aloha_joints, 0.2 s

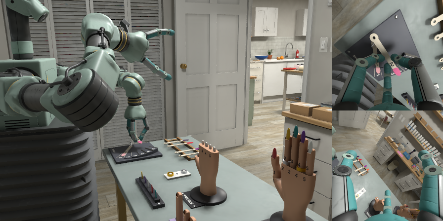R joints 89 58 -47 141 -136 81 -68, 461 -140 1179, 78 56 -29, 61 -78 14, 142, tips 0 -82 147, 71 41 147, -71 41 147. L joints 84 38 -89 123 -132 110 57, 402 141 825, 0 0 -100, 99 12 0, 16, tips 0 17 147, 13 -8 147, -14 -8 146. Torso joints 274. Base. Camera 295 -1040 1201, 20 96 -21, 98 -21 -3
[1.460, 0.656, -1.560, 2.150, -2.300, 1.915, 0.995, 0.11, 0.000, 0.017, 0.147, 0.013, -0.008, 0.147, -0.014, -0.008, 0.146, 1.551, 1.016, -0.823, 2.464, -2.377, 1.407, -1.191, 1.00, 0.000, -0.082, 0.147, 0.071, 0.041, 0.147, -0.071, 0.041, 0.147, 0.274, 0.000, 0.000, 0.000]

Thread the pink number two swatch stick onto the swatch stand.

[1.472, 0.624, -1.600, 2.257, -2.300, 1.892, 0.877, 0.01, 0.000, 0.014, 0.146, 0.012, -0.006, 0.146, -0.013, -0.006, 0.145, 1.551, 1.015, -0.824, 2.464, -2.377, 1.407, -1.191, 1.00, 0.000, -0.082, 0.147, 0.071, 0.041, 0.147, -0.071, 0.041, 0.147, 0.274, 0.000, 0.000, 0.000]
